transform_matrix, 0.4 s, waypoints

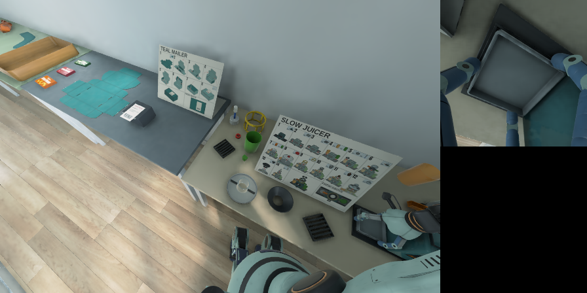R 229 -368 788, 0 1 -100, -24 -97 -1, 101, tips 0 -55 148, 54 29 147, -52 27 147. Base. Camera 42 226 1462, 52 12 -85, 23 -97 0
matrix: 0.970 -0.242 0.001 0.229 -0.242 -0.970 0.005 -0.368 0.000 -0.005 -1.000 0.788; gripper: 0.101; thumb: 0.000 -0.055 0.148; index: 0.054 0.029 0.147; middle: -0.052 0.027 0.147
base: 0.000 0.000 0.000

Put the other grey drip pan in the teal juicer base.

matrix: 0.970 -0.242 0.002 0.229 -0.242 -0.970 0.005 -0.368 0.000 -0.005 -1.000 0.788; gripper: 0.114; thumb: 0.000 -0.063 0.148; index: 0.060 0.033 0.147; middle: -0.058 0.032 0.147
